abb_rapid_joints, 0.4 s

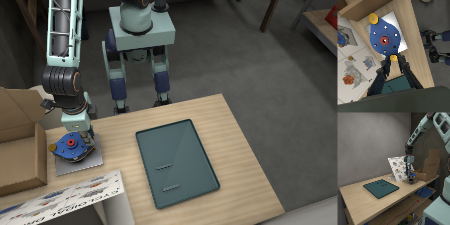R joints 40 40 18 89 -14 54 -99, 517 -257 116, 0 0 -100, -99 14 0, 23. Torso joints 364. Base. Camera 905 -142 806, -51 21 -83, 27 96 8
MoveAbsJ [40.5,39.6,18.4,88.9,-14.3,53.7,-99.2], vmax, fine, tool0;
g_MoveTo 23.5;
Set_torso [364.3];
Set_base [0.0,0.0,0.0];

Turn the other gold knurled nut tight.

MoveAbsJ [31.7,38.8,6.0,88.1,-5.1,53.5,-54.2], vmax, fine, tool0;
g_MoveTo 0.5;
